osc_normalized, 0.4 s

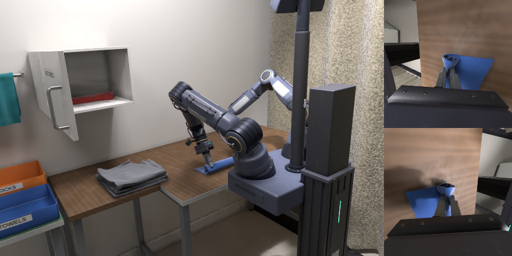R 425 -114 41, -47 -3 -88, -88 -3 47, 11. L 416 108 43, -47 -2 -88, 88 3 -47, 9. Base. Camera -726 942 665, 81 -52 -28, -55 -83 -6

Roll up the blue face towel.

[0.053, 0.009, 0.025, -0.012, 0.412, 0.018, 0.84, 0.035, 0.005, 0.021, -0.014, 0.408, 0.020, 0.86, 0.000, 0.000, 0.000]
